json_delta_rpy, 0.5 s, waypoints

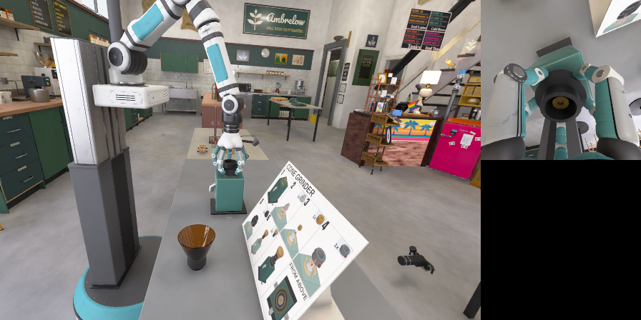R 498 -164 185, 0 0 -100, -94 -35 0, 75, tips 0 -46 146, 43 -14 147, 27 37 146, -26 37 147, -44 -14 146. Base. Camera 497 -1013 521, 5 94 -33, 100 -3 6

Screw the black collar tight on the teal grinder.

{"arm": {"position": {"x": -0.5, "y": 0.2, "z": 1.0}, "rotation": {"roll": 0.0, "pitch": 0.1, "yaw": -26.9}, "grip": 0.52, "thumb": {"thumb_x": 0.0, "thumb_y": -4.8, "thumb_z": 0.0}, "index": {"index_x": 4.9, "index_y": -1.1, "index_z": 0.2}, "middle": {"middle_x": 2.8, "middle_y": 4.6, "middle_z": 0.4}, "ring": {"ring_x": -3.0, "ring_y": 3.8, "ring_z": 0.3}, "little": {"little_x": -4.8, "little_y": -1.1, "little_z": 0.2}}, "base": {"forward": -0.5, "left": 0.3, "turn_left": 0.0}}
